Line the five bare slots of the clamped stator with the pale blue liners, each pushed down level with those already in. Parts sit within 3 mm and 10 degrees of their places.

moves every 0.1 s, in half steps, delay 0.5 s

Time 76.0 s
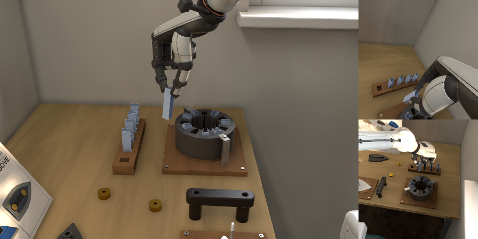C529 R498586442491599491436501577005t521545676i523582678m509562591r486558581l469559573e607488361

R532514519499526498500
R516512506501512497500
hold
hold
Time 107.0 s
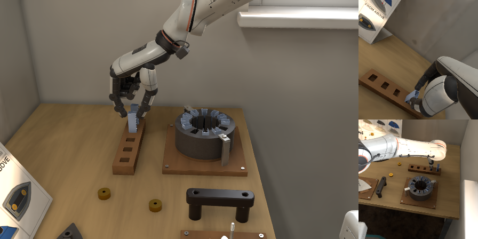C529 R470611456493600500400493502009t521544676i522587678m509562605r486558594l470556585e577506392

R503456498l501500496
R505432497t501508498i501493498m500500495r500500496l501501496
R510414493499494498500m500500495r500500496l501501496
R520418486497484495500r500500496
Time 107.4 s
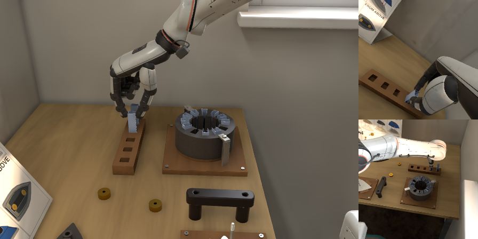C529 R470611456493600500400493502006t521546677i523584679m509562605r486558594l470556585e578506392

R541432474494466495500m500500496r500501496l500501497
R564454458490448490500m500500496r500501496l500501497
R580478450490434485500
R588494441490424482500m500500496r499501496l500501497
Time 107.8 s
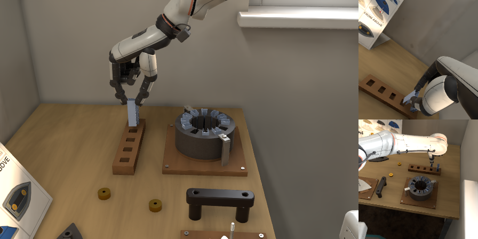C529 R471602456492600501400492502005t521547676i522583678m509562601r486557590l470556580e580503390

R589502439491422480500
R583502440491426477500m500500496r499501497l500501498
R573508447492436478500m500501497r500502498
R555512460495452482500
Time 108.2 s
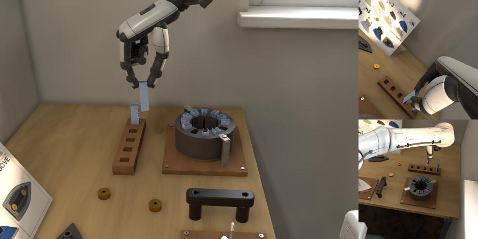C529 R481586449498600496404497472005t522547676i522583678m509563595r486558584l470558576e583501389

R535514473496470488500
R517512486497488492500
hold
hold
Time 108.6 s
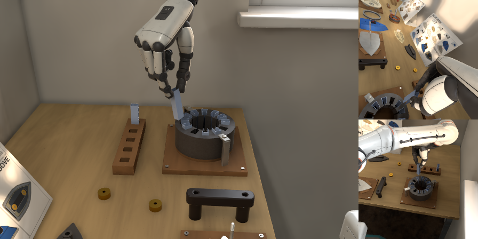C529 R500586437513599496434506425005t522547676i522583678m509563591r486559580l469559573e582503391

hold
R503502498499500498500
R503504498
R503512498497500499500
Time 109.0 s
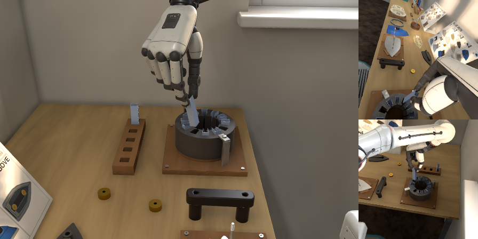C529 R507588433519598499449509414006t522547676i522583678m509564590r486560579l469559572e580503390

R504518499494500499500
R504520499
R504514499
R502508496
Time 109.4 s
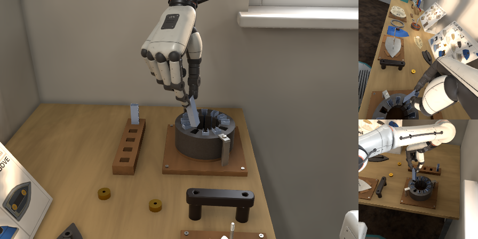C529 R507588433521598498450509414006t522547676i522583678m509564590r486560579l469559572e580504391

R499504496
R497502495
R495500496499498503500
R501502497500498507500
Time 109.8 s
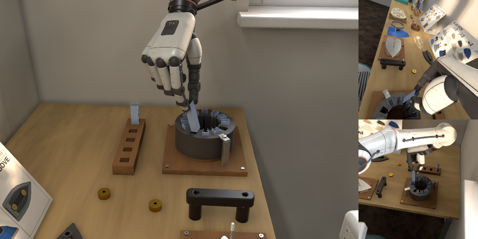C529 R507592433522598495450507414006t522547676i522583678m509564590r486560579l469559572e578505392

R512504499499500513500
R527508501499502523500
R536512502497500531500
R532518500498500526500
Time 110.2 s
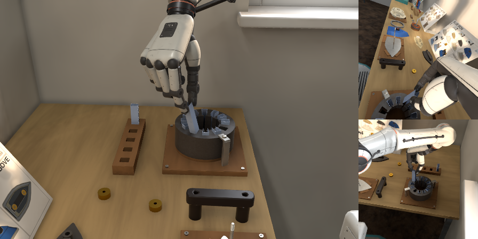C529 R506592432522598495450507414006t522547676i522583678m509564590r486560579l469559572e578506393

R520526498500500517500
R511534498498500508500
R506538498
R502538499
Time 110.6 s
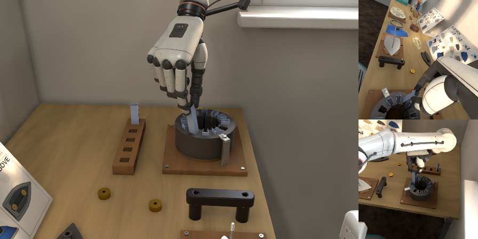C529 R508594433512599494450501414006t522547676i522583678m509564590r486560579l469559572e582503391

R502532496
R503520498
R503510498
hold
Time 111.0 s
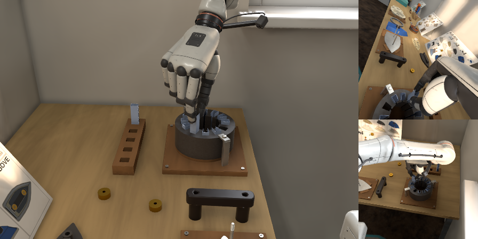C529 R511600433497600493450493414006t522547676i522583678m509564590r486560579l469559572e587500390

R503502498
hold
hold
R504500499t501504499i501497499
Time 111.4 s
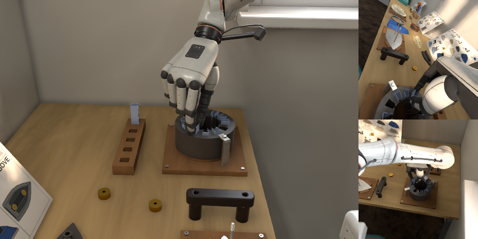C529 R511606433498600493450493414006t522547676i522583678m509564590r486560579l469559572e586502392

R506498501t500499500i500499500
Ri500501500
Rt500498500i500501500
R502496499t500498500i500502500
R502490499t500497500i499502500
R501482494t500492500i499510499m500498504r500500504l501498503
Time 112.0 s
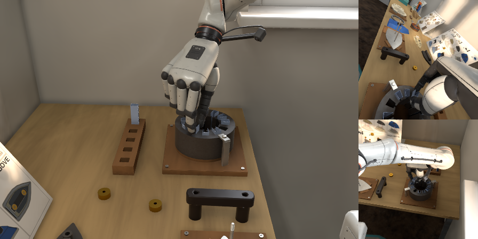C529 R511606433498600493450493414006t522547676i523584678m509564590r486560579l469559572e586502393

R500480490t500490500i499512499m500497506r500498505l501496505
R494484480t500493500m499499511r500496506l501498507
R488492472r500498508l500499504
R487498470m500500506l500500503
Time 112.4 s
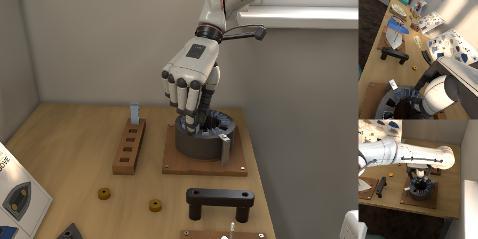C529 R512605433498600493450493414010t521544676i522586678m509564590r486560579l469559572e586502393

R491502472m500500503r500501505l500500502
R495510482m500500503r500500503l501500502
R499514491m500501503r500500503l501500502
R502514496l501500503
